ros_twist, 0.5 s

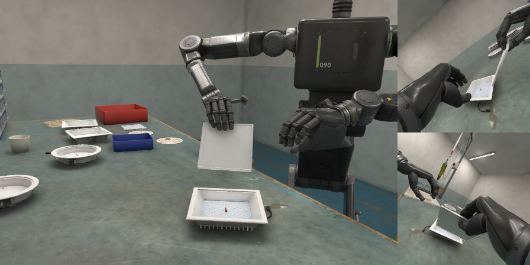R 413 -303 176, 66 36 -66, 65 15 74, 0, tips 16 40 123, 22 54 125, 4 54 124, -12 54 121, -27 53 109. L 492 -128 163, 36 -51 -78, -52 59 -62, 27, tips 15 -26 124, 21 -68 125, 4 -67 125, -12 -68 122, -28 -70 109. Camera 1283 -105 363, -93 -31 -22, -32 95 1

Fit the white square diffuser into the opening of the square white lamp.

right_twist: {linear: {x: 0.201, y: 0.049, z: 0.003}, angular: {x: 0.00, y: 0.04, z: 0.26}}
right_gripper: {position: 0.000}
right_thumb: {thumb_x: 0.000, thumb_y: 0.000, thumb_z: 0.000}
right_index: {index_x: 0.000, index_y: 0.000, index_z: 0.000}
right_middle: {middle_x: 0.000, middle_y: 0.000, middle_z: 0.000}
right_ring: {ring_x: 0.000, ring_y: 0.000, ring_z: 0.000}
right_little: {little_x: 0.000, little_y: 0.000, little_z: 0.000}
left_twist: {linear: {x: 0.011, y: -0.052, z: -0.122}, angular: {x: -0.12, y: -0.20, z: -0.30}}
left_gripper: {position: 0.027}
left_thumb: {thumb_x: 0.000, thumb_y: 0.000, thumb_z: 0.000}
left_index: {index_x: 0.000, index_y: 0.000, index_z: 0.000}
left_middle: {middle_x: 0.000, middle_y: 0.000, middle_z: 0.000}
left_ring: {ring_x: 0.000, ring_y: 0.000, ring_z: 0.000}
left_little: {little_x: 0.000, little_y: 0.000, little_z: 0.000}
